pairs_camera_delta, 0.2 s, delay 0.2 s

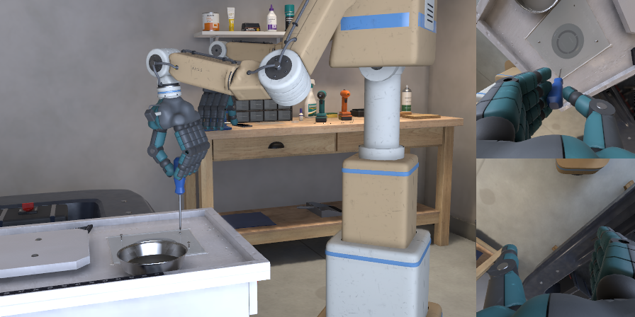R -60 -142 2007, 2 99 16, -47 15 -87, 156, tips 0 -96 181, 43 93 184, 14 93 184, -14 93 184, -43 93 184. L -151 21 1349, 11 98 15, -92 5 38, 19, tips 0 27 179, 43 -19 184, 14 -18 184, -14 -19 184, -43 -18 184. Camera 415, -2 -99 -16

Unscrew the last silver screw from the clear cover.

R: position x=+0 y=+0 z=+0 | L: position x=+0 y=+2 z=+0 rotation rx=+0.0 ry=+0.1 rz=+0.0 grip=-15 thumb thumb_x=+0 thumb_y=-21 thumb_z=-7 index index_x=+0 index_y=+10 index_z=-4 middle middle_x=+0 middle_y=+10 middle_z=-3 ring ring_x=+0 ring_y=+10 ring_z=-3 little little_x=+0 little_y=+10 little_z=-3
